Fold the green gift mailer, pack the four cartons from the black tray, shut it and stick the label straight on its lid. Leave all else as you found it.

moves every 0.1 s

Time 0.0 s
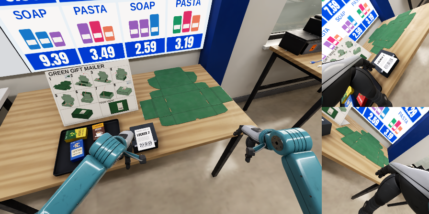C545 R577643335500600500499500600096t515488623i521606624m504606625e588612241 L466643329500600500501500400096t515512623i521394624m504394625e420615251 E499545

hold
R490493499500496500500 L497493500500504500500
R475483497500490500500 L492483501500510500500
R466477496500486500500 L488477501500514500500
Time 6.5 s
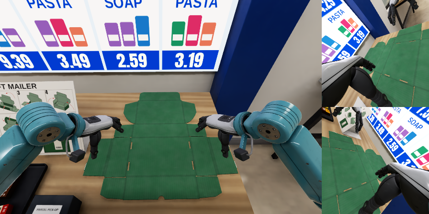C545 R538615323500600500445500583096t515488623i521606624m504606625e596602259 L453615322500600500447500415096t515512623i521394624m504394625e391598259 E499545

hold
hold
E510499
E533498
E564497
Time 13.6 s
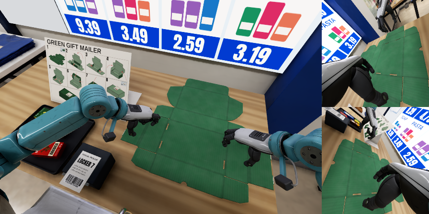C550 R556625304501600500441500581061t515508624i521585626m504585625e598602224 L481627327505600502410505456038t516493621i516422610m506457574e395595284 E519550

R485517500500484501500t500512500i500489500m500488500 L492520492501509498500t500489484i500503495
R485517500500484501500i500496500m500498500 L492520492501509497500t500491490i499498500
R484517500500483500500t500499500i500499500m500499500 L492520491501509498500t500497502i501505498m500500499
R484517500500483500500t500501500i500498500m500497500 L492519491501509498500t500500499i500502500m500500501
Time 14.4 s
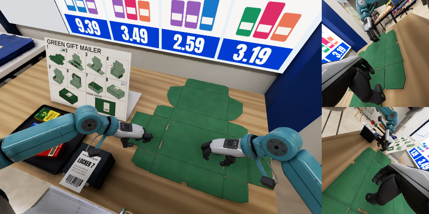C550 R543639303500600500411500545035t515522624i521572625m504574625e594603231 L475643320512599503403512480023t516480607i517427607m506456574e386590277 E519550

R496504500500496500500 L498505498500503500500i500497501m500500501
R499501500500498500500 Li500498501
L500500500
hold
hold
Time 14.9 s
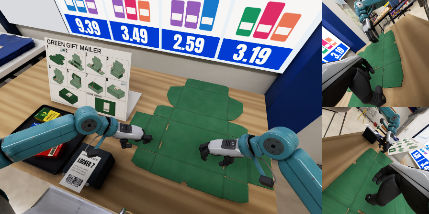C550 R542640304500600500409500543041t515519624i521575625m504575625e593603232 L474644320512599502402512482026t516482607i517425608m506456574e386590277 E519550

R501507500 L501500499
R501513500
R500516500
R500516500
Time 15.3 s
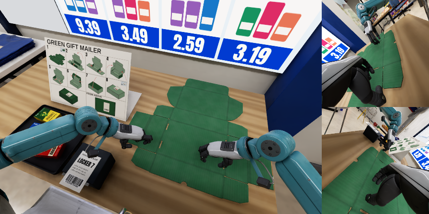C550 R542644304500600500410500543041t515519624i521575625m504575625e592604231 L474644320512599502402512482026t516482607i517425608m506456574e386590277 E519550

R500517499
R500515499
R501509500
R501505500
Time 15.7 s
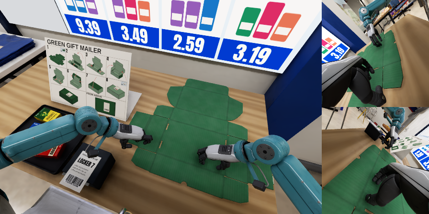C550 R543649304500600500410500543041t515519624i521574625m504575625e592605230 L475644320512599502402512482026t516482607i517425608m506456574e386590278 E519550

hold
Rt500500501i500501501
L500502500
R501506500 L501513500
R501508500 L502524500
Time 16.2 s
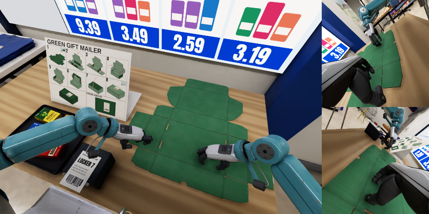C550 R542649304500600500410500543041t515519625i521574626m504575625e592604231 L475646320512599502402512482026t516482607i517425608m506456574e387591277 E519550

Ri499502500 L502523500
L502516500
Ri499503500 L504508500
Rt499500500 L506503499
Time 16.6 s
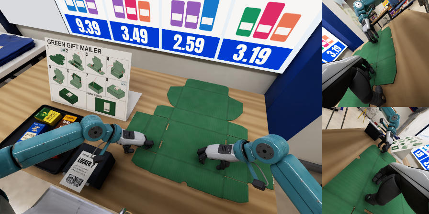C550 R542649304500600500409500543041t516518625i521574625m504575625e592604231 L476653319512599502402512482026t516482607i517425608m506456574e389594276 E519550

L506500499
Ri500503501 L505499499
L505496499t501499499
Ri500504501 L505493499t501498499
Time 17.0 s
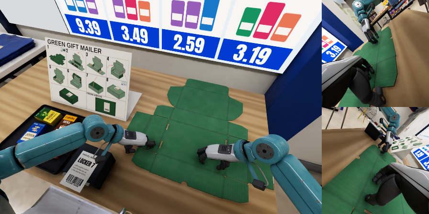C550 R543649304500600500409500543041t516518625i521574625m504575625e592604231 L477653319511599502402511482028t515483608i517425608m506456574e390595276 E519550

L505490499
L506489498t503497498
L507488498t503496498
Ri500505500 L508488498
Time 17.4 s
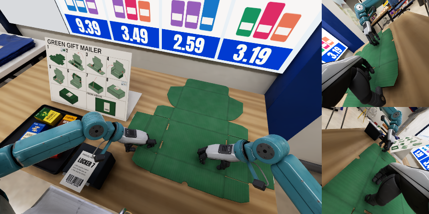C550 R543649304500600500410500543042t515517625i521573625m504575625e592604231 L478648319511599503402511482028t515483607i517425608m506456574e390594277 E519550

Ri500506500 L509488498t503496498
Rt499502499 L510488497t503496498
Ri500505501 L512487496t503496498
Rt500503499 L513487496
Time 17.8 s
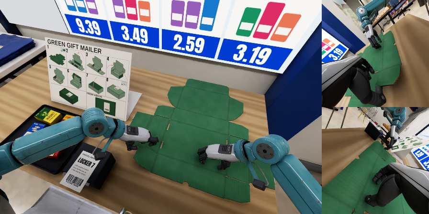C550 R543649304500600500410500543044t515516624i521574625m504575625e592604231 L480643318511599503402511482026t516482606i517425608m506456574e390594278 E519550

Rt500506500i500501501 L516487495
Rt501510499i500497500m500498500 L519488494
Rt502515498i500493499m500496499 L524489492t502498499
L527491491
